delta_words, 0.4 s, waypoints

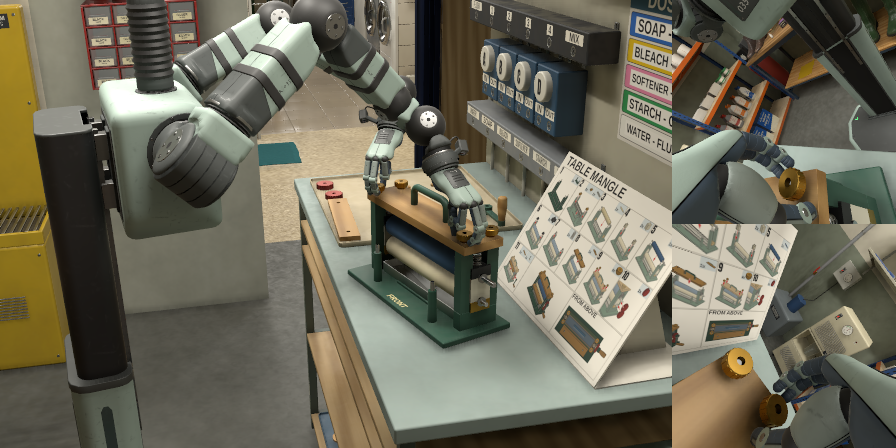R 205 545 1280, -1 100 -1, 54 0 -84, 37, tips 13 15 104, 20 65 105, 5 64 105, -8 35 52. L 69 546 1549, 2 100 -4, 43 3 90, 36, tips 13 -16 104, 20 -65 105, 5 -64 105, -9 -35 52. Base. Camera 1605, -1 38 93, 100 3 0

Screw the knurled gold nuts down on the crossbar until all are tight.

R right 1 down 1 near 1 ccw 25t500500500i500500500m500499500r500499503 L right 0 ccw 24 close 1t500500500i500502500m501501500r500501504 B500500500
